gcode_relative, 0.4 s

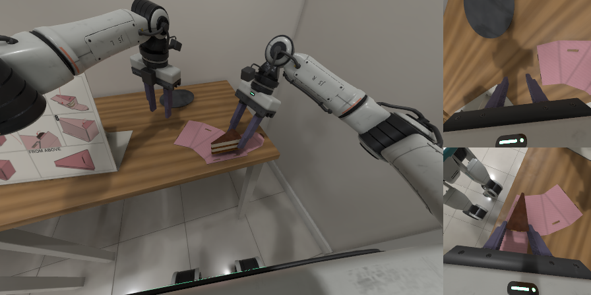R 487 -110 49, -16 39 -91, 93 37 0, 56. L 625 137 90, 10 22 -97, -46 -85 -24, 49. Base. Head -9 49. Camera 148 -12 401, 65 -10 -75, -15 -99 0

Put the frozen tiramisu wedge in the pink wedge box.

T1 G91 G1 X1.2 Y1.2 Z0.2 A0.0 B0.0 C0.0 S48.5
